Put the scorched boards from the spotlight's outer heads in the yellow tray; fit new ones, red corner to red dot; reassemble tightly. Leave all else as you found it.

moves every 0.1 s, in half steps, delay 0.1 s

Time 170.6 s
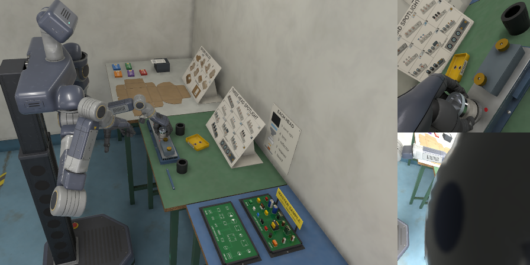C535 R433687490500600501541499591096t515488623i521606624m504606625r487607622l472604602e409696420 L466763611503599515400503505033t515477624i521429625m504428625r488435622l473433610e364734597

L499504498
L499504496t502488498i500506499m500505498
L497504497
L498504501494500500500
L498504504487500500500
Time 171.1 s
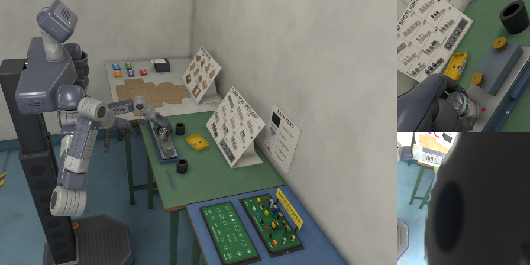C535 R433687490500600500541499591096t515488623i521606624m504606625r487607622l472604602e409696420 L466764610504599514400503504033t515477624i521429625m504429625r488435622l473433610e364734596

L498504504484500500500
L500502506484500500500
L498500504490500501500
hold
L498500501
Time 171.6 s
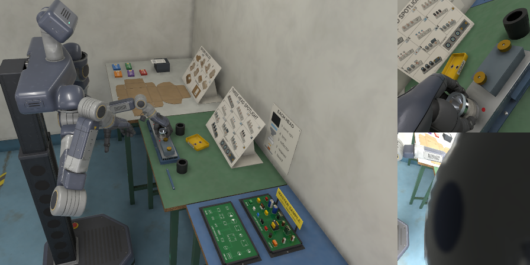C535 R433687490500600500541499591096t515488623i521606624m504606625r487607622l472604602e409696420 L466765611503600503400503504033t516477624i521429625m504429625r488435622l473433610e365733599

hold
hold
L498494501
L498488501
L497486500
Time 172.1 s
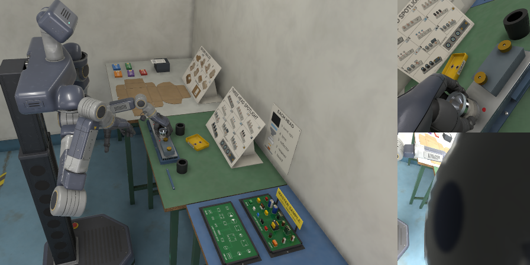C535 R433687490500600500541499591096t515488623i521606624m504606625r487607622l472604602e409696420 L466764611503600503400503504033t516477624i521429625m504429625r488435622l473433610e365733600

L497486500
L498484501
L498484501t499488498
hold
hold
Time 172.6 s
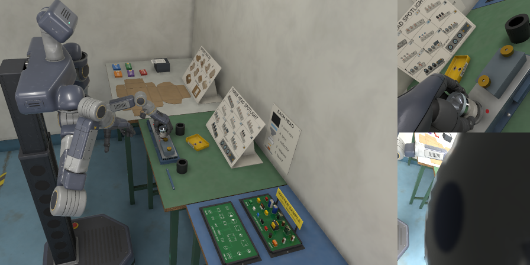C535 R433687490500600500541499591096t515488623i521606624m504606625r487607622l472604602e409696420 L466761611503600503400503504033t515477625i521429625m504429625r488435622l473433610e365733602

hold
L497500500501500502500e499498511
L497502500505500503500
L497506500510500502500
L499510496511500501500
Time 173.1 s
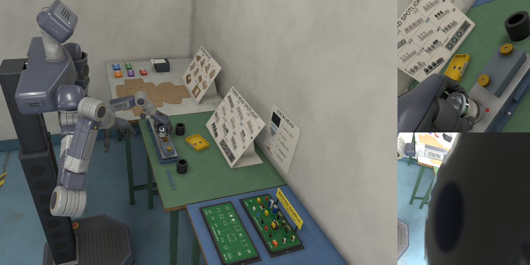C535 R433687490500600500541499591096t515488623i521606624m504606625r487607622l472604602e409696420 L466762612501600507400501504033t515477625i521429625m504429625r488435622l473433610e365733603

L499508496507500499500
L499506498
L497504500
L496506498t502488497
L497506497
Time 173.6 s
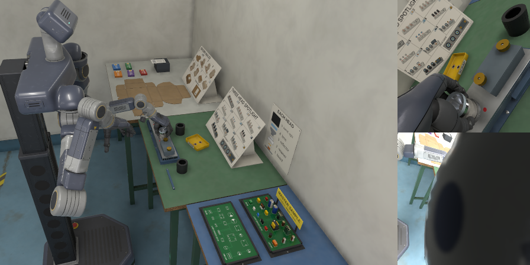C535 R433687490500600500541499591096t515488623i521606624m504606625r487607622l472604602e409696420 L466764611502599511400501504033t515477625i521429625m504429625r488435622l473433610e365733600

L499504498
L498502501493500501500
L498502504487500500500
L498504504484500500500
L498504504484500500500
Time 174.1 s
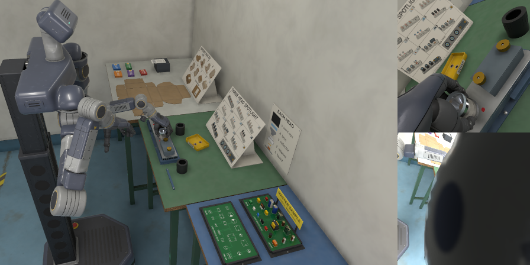C535 R433687490500600500541499591096t515488623i521606624m504606625r487607622l472604602e409696420 L466765611501600503400501504033t515477624i521429626m504429625r488435622l473433610e365733602

L498500504
L498500504497500500500
hold
hold
hold
Lt500494499i500503500m500502500
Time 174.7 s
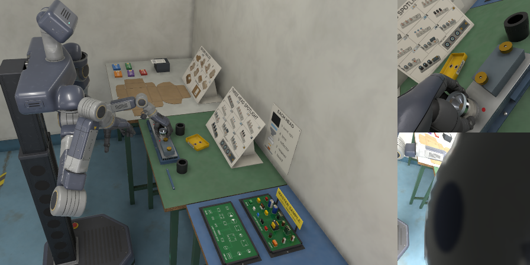C535 R433687490500600501541499591096t515488623i521606624m504606625r487607622l472604602e409696420 L466765611501600498400501504033t516477624i521429626m504429625r488435622l473433610e365732603

Lt499500500i500501500m500501500
Lt500502500i500499500m500498500r500498500l500498500
Lt500502500i500497500m500497500r500497500l500497500
Lt500503500i500496500m500495500r500495500l500495500
Lt500508500i500492500m500491501r500489500l500488500
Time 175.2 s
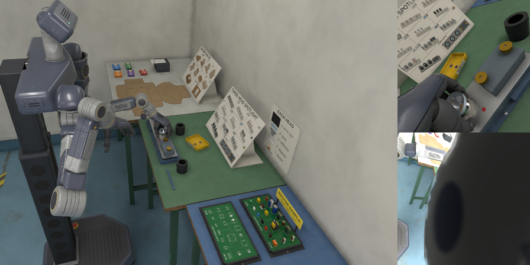C535 R433687490500600501541499591096t515488623i521606624m504606625r487607622l472604602e409696420 L466765612501600498400501504039t515480625i521426626m504426624r488432622l473429610e365732603

Lt500509500i500491500m500490501r500489500l500486500
Lm500495501r500489500
Lr500493500
hold
hold
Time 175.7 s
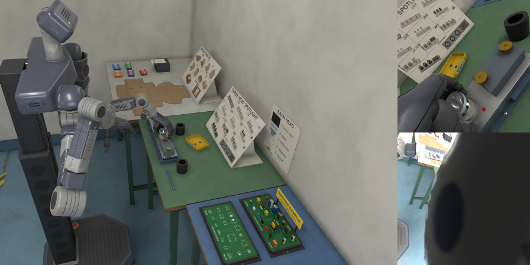C535 R433687490500600500541499591096t515488623i521606624m504606625r487607622l472604602e409696420 L466765612501600498400501504056t515489625i521417626m504418626r488417622l473416610e365732603

hold
L497482500
L497462500502500499500
L497448500
L497444500502500499500
L498452501
